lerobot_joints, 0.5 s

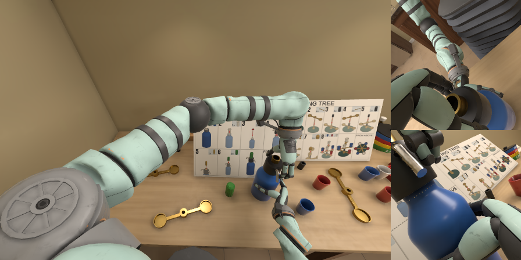R joints 11 7 -32 92 -19 -22 122, 498 14 92, 44 86 -24, 89 -46 0, 76, tips 15 -4 104, 18 85 104, 4 85 105. L joints 86 23 -72 59 144 -105 -57, 496 5 205, 15 13 -98, 76 62 19, 68, tips 24 2 104, 14 -82 105, 2 -76 105. Torso joints 308. Base. Head 34 38. Camera 97 47 645, 60 44 -66, 56 -83 -4
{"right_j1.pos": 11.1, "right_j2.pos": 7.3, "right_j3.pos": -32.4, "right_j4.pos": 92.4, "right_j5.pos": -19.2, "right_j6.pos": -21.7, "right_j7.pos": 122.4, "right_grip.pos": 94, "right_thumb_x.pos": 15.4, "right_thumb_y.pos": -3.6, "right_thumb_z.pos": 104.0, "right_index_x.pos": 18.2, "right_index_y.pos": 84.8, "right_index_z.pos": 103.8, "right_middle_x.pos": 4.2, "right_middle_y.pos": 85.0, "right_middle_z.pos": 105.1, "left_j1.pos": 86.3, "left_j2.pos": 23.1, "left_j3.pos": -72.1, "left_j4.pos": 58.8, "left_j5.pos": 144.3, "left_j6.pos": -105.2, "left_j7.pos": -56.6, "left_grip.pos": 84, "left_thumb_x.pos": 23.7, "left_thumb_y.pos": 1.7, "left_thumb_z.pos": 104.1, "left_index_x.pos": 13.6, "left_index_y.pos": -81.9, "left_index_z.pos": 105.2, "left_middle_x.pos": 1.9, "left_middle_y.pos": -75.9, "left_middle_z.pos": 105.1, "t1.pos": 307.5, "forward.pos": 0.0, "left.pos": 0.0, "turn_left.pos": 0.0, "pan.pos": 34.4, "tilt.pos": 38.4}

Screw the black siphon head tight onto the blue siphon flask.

{"right_j1.pos": 11.0, "right_j2.pos": 7.0, "right_j3.pos": -32.4, "right_j4.pos": 92.1, "right_j5.pos": -19.7, "right_j6.pos": -21.4, "right_j7.pos": 122.2, "right_grip.pos": 76, "right_thumb_x.pos": 11.3, "right_thumb_y.pos": 45.1, "right_thumb_z.pos": 96.2, "right_index_x.pos": 17.3, "right_index_y.pos": 55.6, "right_index_z.pos": 104.7, "right_middle_x.pos": 4.5, "right_middle_y.pos": 60.4, "right_middle_z.pos": 103.0, "left_j1.pos": 86.2, "left_j2.pos": 23.6, "left_j3.pos": -72.1, "left_j4.pos": 59.6, "left_j5.pos": 144.2, "left_j6.pos": -105.0, "left_j7.pos": -56.4, "left_grip.pos": 88, "left_thumb_x.pos": 9.5, "left_thumb_y.pos": -0.1, "left_thumb_z.pos": 104.3, "left_index_x.pos": 17.6, "left_index_y.pos": -80.4, "left_index_z.pos": 105.3, "left_middle_x.pos": 3.6, "left_middle_y.pos": -79.9, "left_middle_z.pos": 105.2, "t1.pos": 307.5, "forward.pos": -0.1, "left.pos": 0.0, "turn_left.pos": 0.0, "pan.pos": 34.4, "tilt.pos": 38.4}
